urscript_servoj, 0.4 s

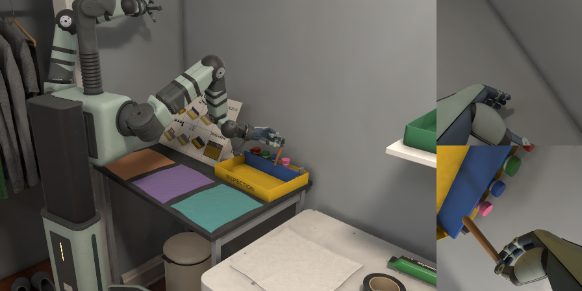R joints 129 21 2 114 71 49 -26, 480 -515 173, -1 -97 -25, 100 -1 -1, 7, tips 13 29 105, 20 49 105, 5 48 106, -9 36 47. L joints 169 2 52 77 76 8 9, 546 137 630, 79 18 -58, -44 -49 -75, 80, tips 12 7 104, 18 -85 106, 3 -86 105, -11 -86 102. Torso joints 733. Base. Camera -872 -1075 757, 79 49 -38, 53 -85 0
servoj([2.2463, 0.3687, 0.0400, 1.9933, 1.2325, 0.8470, -0.4583]) # right
rq_move(231) # right
set_thumb([0.013, 0.029, 0.105]) # right
set_index([0.020, 0.049, 0.105]) # right
set_middle([0.005, 0.048, 0.106]) # right
set_ring([-0.009, 0.036, 0.047]) # right
servoj([2.9443, 0.0352, 0.8992, 1.3517, 1.3271, 0.1340, 0.1585]) # left
rq_move(3) # left
set_thumb([0.012, 0.007, 0.104]) # left
set_index([0.018, -0.085, 0.106]) # left
set_middle([0.003, -0.086, 0.105]) # left
set_ring([-0.011, -0.086, 0.102]) # left
set_torso([0.733])
set_base([0.000, 0.000, 0.0000])

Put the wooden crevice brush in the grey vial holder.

servoj([2.1337, 0.2122, -0.1220, 1.9383, 1.2273, 0.8691, -0.3447]) # right
rq_move(255) # right
set_thumb([0.014, 0.039, 0.102]) # right
set_index([0.019, 0.045, 0.104]) # right
set_middle([0.005, 0.041, 0.102]) # right
servoj([2.9446, 0.0345, 0.8992, 1.3497, 1.3268, 0.1332, 0.1573]) # left
set_index([0.018, -0.085, 0.105]) # left
set_ring([-0.011, -0.087, 0.102]) # left
set_base([0.000, 0.000, 0.0003])
